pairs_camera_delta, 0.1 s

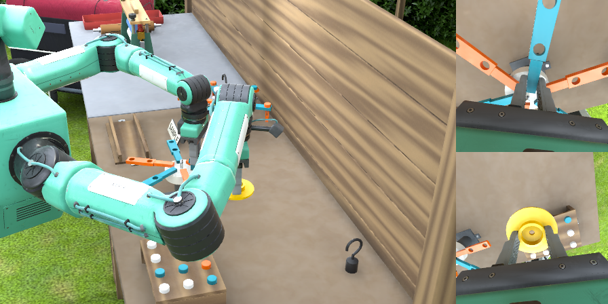R 17 71 1467, 0 87 50, 10 50 -86, 42. L -91 18 1787, -1 87 48, -25 47 -85, 17. Base. Camera 1038, 1 -87 -49

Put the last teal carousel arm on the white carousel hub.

R: position x=+0 y=+0 z=+0 rotation rx=-0.1 ry=+0.0 rz=+0.0 grip=-10 | L: position x=+0 y=+15 z=+9 grip=-17 | base forward=+0 left=+0 turn_left=+0.0
